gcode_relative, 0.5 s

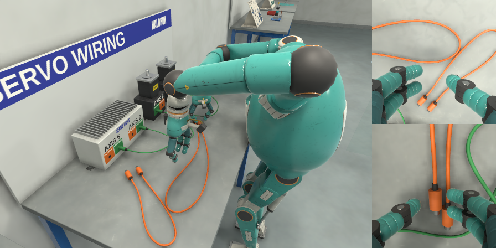R 356 43 49, 3 -4 -100, 84 55 0, 30, tips 0 -24 145, 12 23 147, -12 23 147. L 273 466 196, 2 -1 -100, 1 100 -1, 28, tips 0 23 146, 12 -22 147, -12 -22 147. Base. Camera 20 980 699, 33 -75 -57, -92 -40 0

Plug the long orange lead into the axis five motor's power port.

T1 G91 G1 X2.4 Y-1.0 Z-23.5 A0.0 B0.0 C-0.8 S20.3
T1 M100 (thumb) 0.0 5.1 0.0
T1 M100 (index) 0.0 -5.1 0.0
T1 M100 (middle) 0.0 -5.1 0.0
T2 G91 G1 X0.0 Y0.0 Z0.0 A0.0 B0.0 C0.0 S27.9
